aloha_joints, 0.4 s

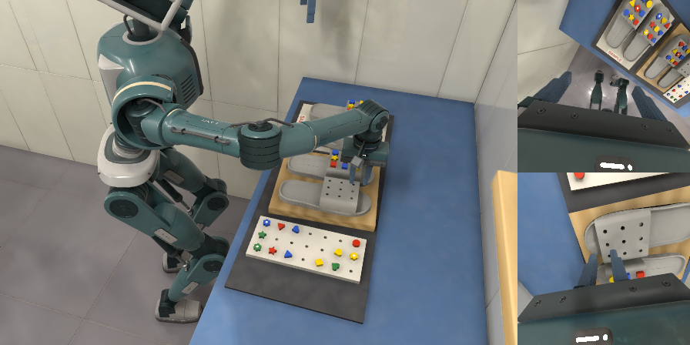R joints 103 39 -112 71 -76 81 -44, 566 -285 120, 0 0 -100, -96 29 0, 24. L joints 141 23 -125 72 -44 97 -143, 486 167 383, 0 0 -100, 0 -100 0, 110. Torso joints 343. Base. Camera 242 -1096 971, 5 71 -70, 100 -9 -1
[2.468, 0.402, -2.175, 1.254, -0.764, 1.696, -2.493, 1.00, 1.803, 0.683, -1.949, 1.239, -1.323, 1.421, -0.775, 0.22, 0.343, 0.000, 0.000, 0.000]

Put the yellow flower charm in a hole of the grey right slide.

[2.467, 0.403, -2.176, 1.258, -0.765, 1.694, -2.492, 1.00, 1.807, 0.875, -1.968, 1.263, -1.359, 1.418, -1.018, 0.22, 0.344, 0.000, 0.000, 0.000]
